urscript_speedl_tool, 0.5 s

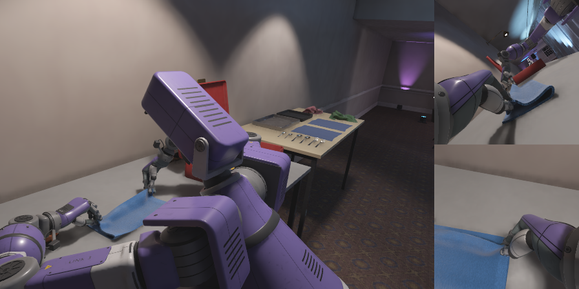R -218 563 1077, 2 85 -53, -74 37 56, 0, tips 16 40 125, 21 52 126, 3 47 125, -13 47 121. L -342 570 861, 35 71 61, -35 70 -62, 0, tips 16 -40 125, 22 -53 126, 4 -49 126, -12 -47 122. Base. Camera 604, 3 31 95, 100 -9 0

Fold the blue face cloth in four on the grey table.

speedl(in_tool([0.001, 0.003, -0.004, 0.00, 0.00, 0.00]), a=5) # right
rq_move(255) # right
set_thumb([-0.012, -0.096, 0.057]) # right
set_index([0.007, 0.072, 0.032]) # right
set_middle([-0.005, 0.051, 0.018]) # right
set_ring([-0.002, 0.034, 0.004]) # right
speedl(in_tool([-0.003, 0.000, -0.004, 0.00, 0.00, 0.00]), a=5) # left
rq_move(255) # left
set_thumb([-0.014, 0.093, 0.055]) # left
set_index([0.004, -0.065, 0.028]) # left
set_middle([-0.003, -0.053, 0.018]) # left
set_ring([-0.002, -0.029, 0.000]) # left
set_base([0.000, 0.000, 0.000])
